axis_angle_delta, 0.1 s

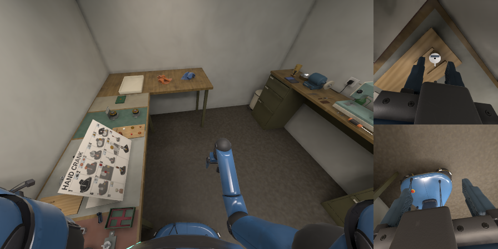R 462 -173 62, 0 0 -100, 0 -100 0, 94. L 231 781 64, 0 0 -100, 68 73 0, 40. Base. Camera 110 1 803, 69 1 -72, 1 -100 0

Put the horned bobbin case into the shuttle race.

right position: 0.0 0.0 0.0
left position: 0.0 -0.1 -1.6; rotation: -0.45 0.00 -0.89 1.1
base: 0.0 0.0 0.0
